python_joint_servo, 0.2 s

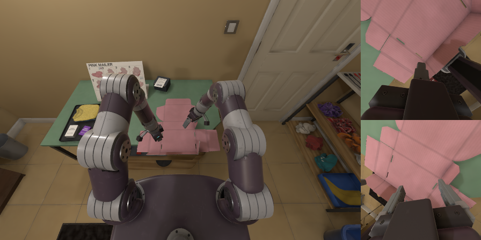R joints -6 54 14 80 36 36 -64, 531 -64 860, -2 34 -94, 63 -73 -28, 88. L joints -6 34 26 108 36 11 -90, 414 129 861, 2 -12 -99, -86 -50 4, 0. Torso joints 742. Base. Head 0 54. Camera 38 0 1609, 57 0 -82, 0 -100 0
right.servo_j([-0.103, 0.934, 0.249, 1.399, 0.630, 0.621, -1.109])
right.gripper.move(0.088)
left.servo_j([-0.099, 0.596, 0.456, 1.879, 0.635, 0.200, -1.567])
left.gripper.move(0.000)
torso.move(0.742)
base.move(0.000, 0.000, 0.000)
head.move(0.000, 0.950)

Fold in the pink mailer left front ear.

right.servo_j([-0.138, 0.909, 0.255, 1.425, 0.534, 0.607, -1.146])
left.servo_j([-0.029, 0.493, 0.602, 1.851, 0.875, 0.218, -1.706])
